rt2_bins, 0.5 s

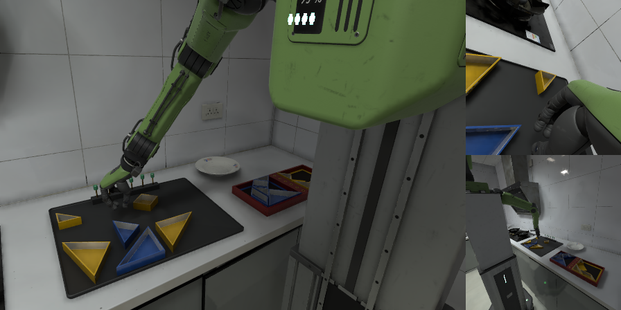R 122 -631 76, -16 -6 -98, 76 -64 -8, 13, tips 15 33 125, 24 61 125, 6 61 125, -10 40 66. Base. Camera 354 157 550, -60 -71 -36, -78 63 6

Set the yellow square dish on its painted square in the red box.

0 77 77 128 97 150 105 221 128 128 128 128 128 128 128 128 128 128 128 128 128 128 128
